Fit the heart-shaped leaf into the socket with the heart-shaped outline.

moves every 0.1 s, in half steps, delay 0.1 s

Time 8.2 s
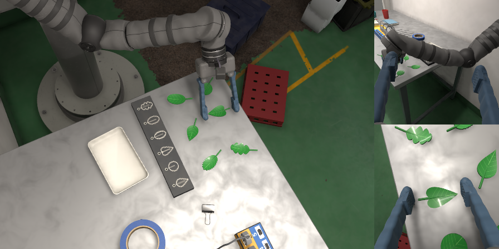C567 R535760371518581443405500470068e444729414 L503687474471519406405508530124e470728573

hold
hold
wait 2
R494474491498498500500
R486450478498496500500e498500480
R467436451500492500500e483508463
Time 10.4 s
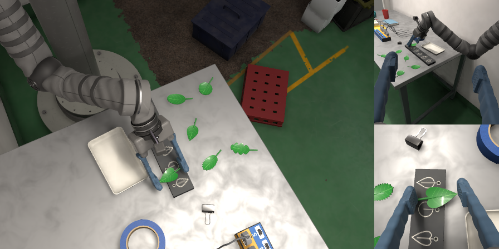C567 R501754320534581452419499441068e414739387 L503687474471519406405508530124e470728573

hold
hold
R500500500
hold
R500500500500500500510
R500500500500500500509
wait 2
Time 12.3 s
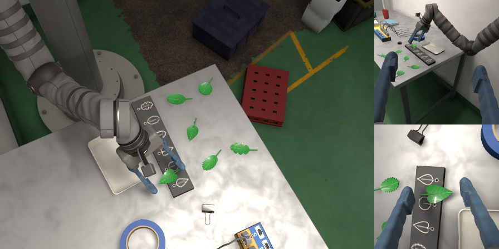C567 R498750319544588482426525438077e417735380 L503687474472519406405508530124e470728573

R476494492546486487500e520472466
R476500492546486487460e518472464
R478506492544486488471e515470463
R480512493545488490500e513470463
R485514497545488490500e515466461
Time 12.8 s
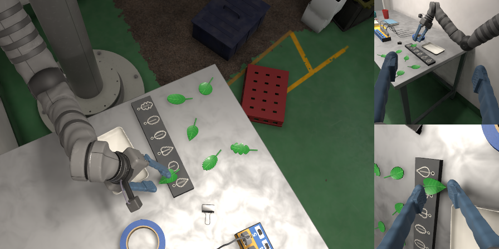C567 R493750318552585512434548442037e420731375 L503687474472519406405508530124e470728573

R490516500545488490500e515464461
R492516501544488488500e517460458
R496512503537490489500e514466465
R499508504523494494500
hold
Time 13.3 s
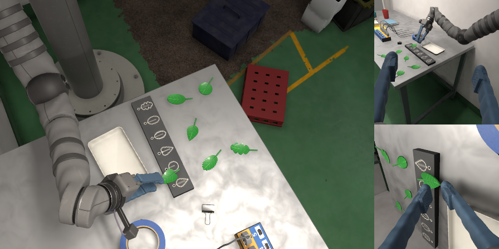C567 R491753317556572542443570456016e423722366 L503687474472519406405508530124e470728573

hold
hold
hold
R505514503
R512526508e524500518
R517530513e533500524
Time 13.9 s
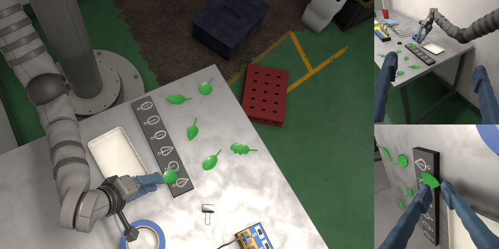C567 R492754318556571543444570457016e425722366 L503687474471519406405508530124e470728573

R519526515e533498524
R519516513e528498521
R516508511e523498516
hold
hold
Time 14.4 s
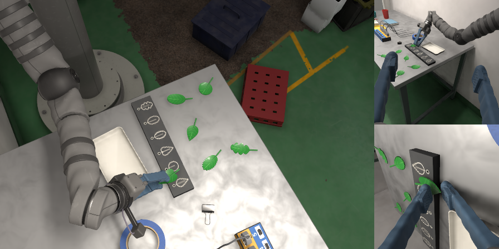C567 R496758321556571543444570457016e430722370 L503687474471519406405508530124e470728573

hold
R500500500500500500484
hold
hold
hold
hold
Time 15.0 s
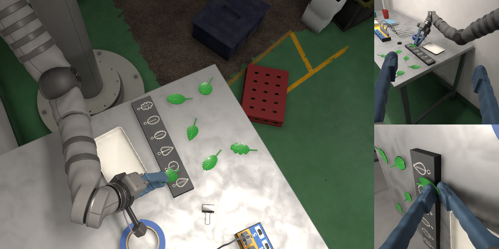C567 R496758321556571543444571457003e430722370 L503687474471519406405508530124e470728573

hold
hold
hold
R491474494
R484446489
R484436491489492504500
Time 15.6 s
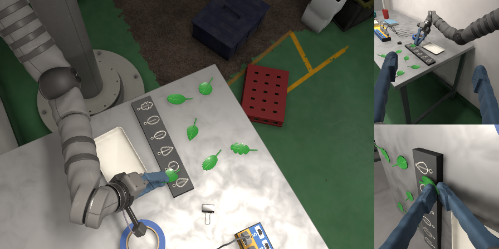C567 R495755321556570543444571457001e429722369 L503687474471519406405508530124e470728573

R490450500481482506500
R494464509473472507500
R492476514469468510500
R493480518467468510500
R493486520465466511500
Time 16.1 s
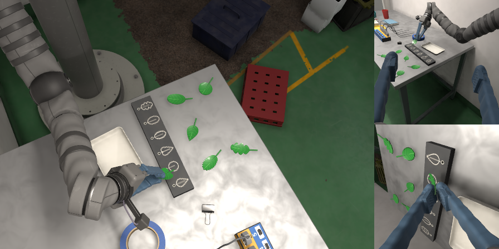C567 R493746321546580538448559438001e424721365 L503687474471519406405508530124e470728573

R492488522465466509500
R492490522465466509500
R492490524465466509500
R492492524465466511500
R495494525465466511500
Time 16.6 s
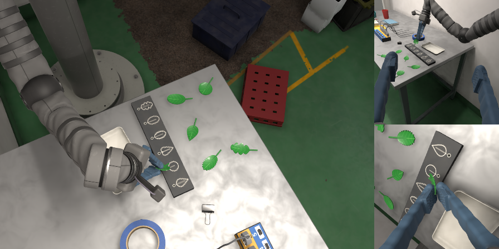C567 R492744325533591525463537415001e419722363 L503687474471519406405508530124e470728573

R494496523465466511500
R495496525463464511500
R494498523463466511500
R496500523465466511500
R498500523465466511500
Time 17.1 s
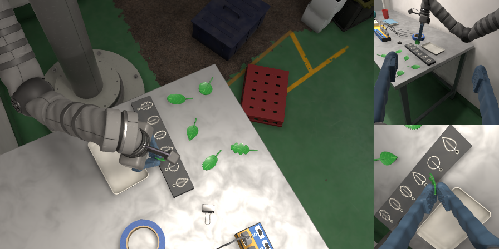C567 R490743331522597506484510402001e414723361 L503687474471519406405508530124e470728573

R498500521465466509500
R498500523465466509500
R500502520465466511500
R500502520465466511500
R502504520463466511500
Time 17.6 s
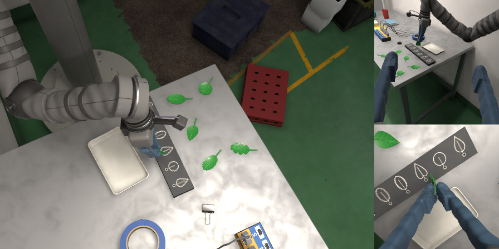C567 R490743335516598486508484402001e410723359 L503687474471519406405508530124e470728573

R502506520463466509500
R501506518465466509500
R503508516469470510500
R502504510479478506500
hold
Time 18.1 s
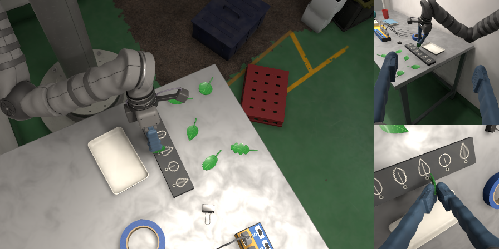C567 R490744339515593465532462413001e407724359 L503687474471519406405508530124e470728573

hold
hold
hold
R500506502501500506500
R500508502502500512500
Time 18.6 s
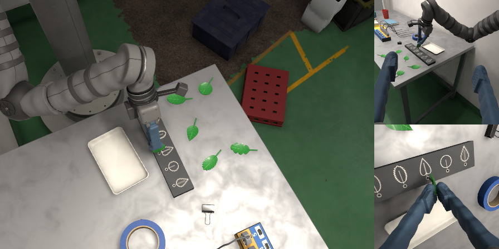C567 R490744339515592463535460415001e407724359 L503687474471519406405508530124e470728573

hold
hold
R500502500502500502500
hold
hold
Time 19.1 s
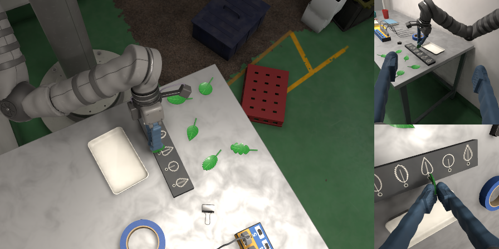C567 R490745339511593464537463415001e408721357 L503687474471519406405508530124e470728573

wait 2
R500502502
R500504502
R500506500
R500506500
R500508500
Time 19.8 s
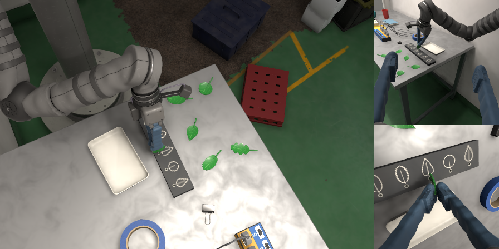C567 R490746339511593464537463415001e408722358 L503687474471519406405508530124e470728573

hold
hold
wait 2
R500506500
R500512500
R500516500
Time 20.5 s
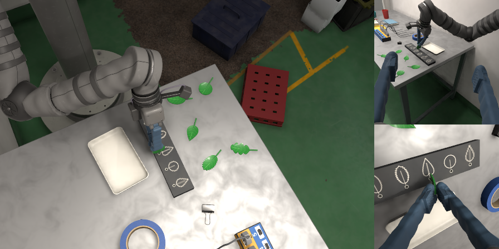C567 R490747339511593464537463415001e408723359 L503687474471519406405508530124e470728573

R500516500
R500514500
hold
hold
hold
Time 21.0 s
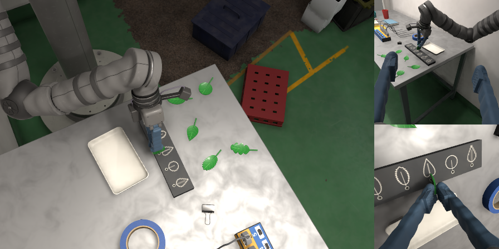C567 R490748339511593464537462415001e408724360 L503687474471519406405508530124e470728573

R500504500
R500500500
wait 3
R500504500
R500508500
hold
R500508500500500500529
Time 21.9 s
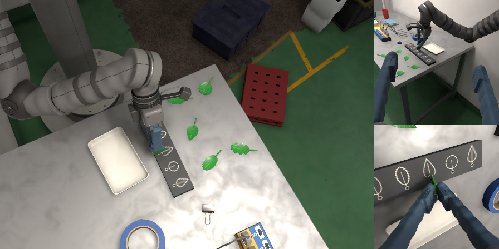C567 R490748339511593464537463415001e408724360 L503687474471519406405508530124e470728573

hold
hold
R500510500500500502500
hold
hold
R500494502
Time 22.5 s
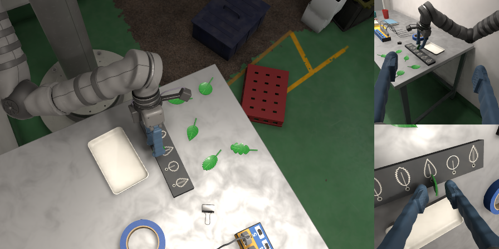C567 R490750339510593464537463415035e408724360 L503687474471519406405508530124e470728573

R498470509
R495442517
R492410524
R493394528
R493386526
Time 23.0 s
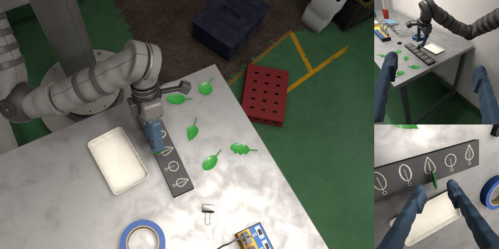C567 R490740342511592464537462415035e409714351 L503687474471519406405508530124e470728573

R492394522
R492426512
R493460505
hold
hold
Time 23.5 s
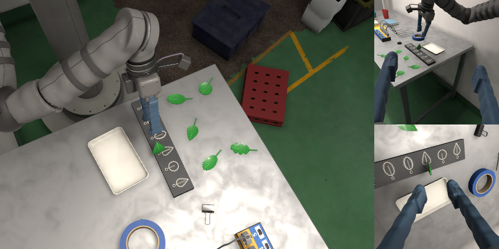C567 R489724346510593464537462415035e411697340 L503687474471519406405508530124e470728573

hold
hold
hold
hold
hold
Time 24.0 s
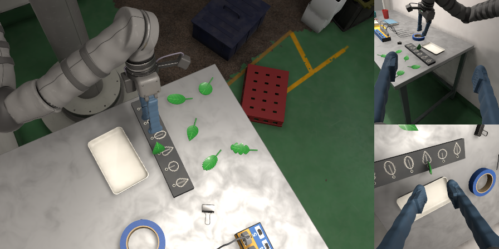C567 R488723346510593464537463415035e411697340 L503687474471519406405508530124e470728573

hold
hold
hold
hold
hold
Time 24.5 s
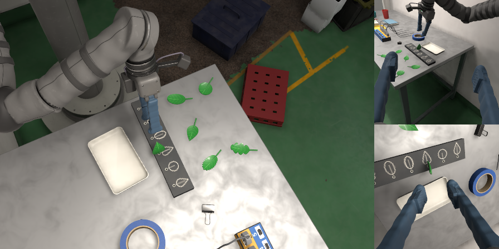C567 R488723345510593464537463415035e411697340 L503687474471519406405508530124e470728573

done
